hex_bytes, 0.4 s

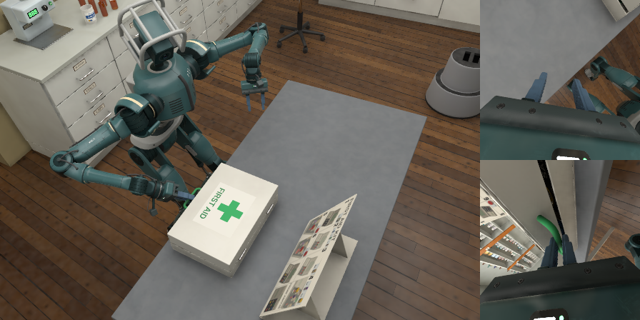R -291 1261 954, 82 56 10, -56 76 32, 10. L -17 1159 1354, 3 95 -31, -100 1 -8, 49. Base. Camera 1343, -6 74 67, 100 8 0

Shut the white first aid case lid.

81884782A800800800EA38008008008008008008E0800800800
